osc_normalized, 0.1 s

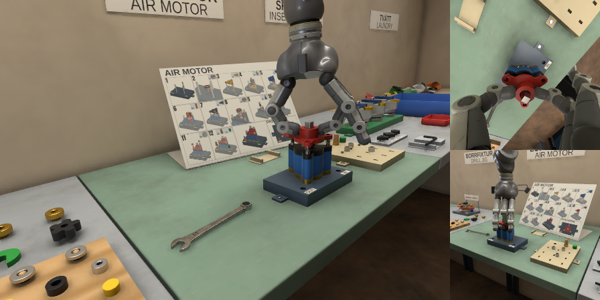R 480 -39 115, -5 -2 -100, -87 -49 6, 30, tips 0 -27 158, 30 94 176, 0 26 160, -30 97 176. Base. Camera 160 424 250, 76 -58 -28, -62 -78 -7

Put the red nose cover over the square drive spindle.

[0.000, -0.001, -0.012, 0.000, 0.000, 0.000, 0.80, 0.000, 0.000, 0.000, 0.000, 0.000, 0.000, 0.000, 0.000, 0.000, 0.000, 0.000, 0.000, 0.000, 0.000, 0.000]
